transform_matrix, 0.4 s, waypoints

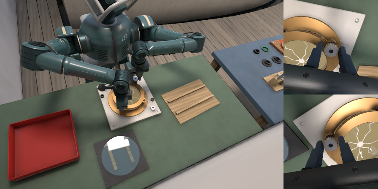R 427 -62 943, -1 0 -100, -96 27 1, 33. L 299 65 943, -1 0 -100, 6 100 0, 34. Base. Camera 785 -196 1652, -45 30 -84, 39 91 11
right matrix: -0.275 -0.961 -0.007 0.427 -0.962 0.275 0.002 -0.062 0.000 0.008 -1.000 0.943; gripper: 0.033
left matrix: -0.998 0.055 -0.007 0.299 0.055 0.998 -0.004 0.065 0.007 -0.005 -1.000 0.943; gripper: 0.034
base: 0.000 0.000 0.000

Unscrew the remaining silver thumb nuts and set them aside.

right matrix: 0.473 -0.881 -0.013 0.427 -0.881 -0.473 0.001 -0.063 -0.007 0.011 -1.000 0.943; gripper: 0.019
left matrix: -0.757 -0.654 -0.002 0.299 -0.654 0.757 -0.006 0.065 0.006 -0.003 -1.000 0.943; gripper: 0.019
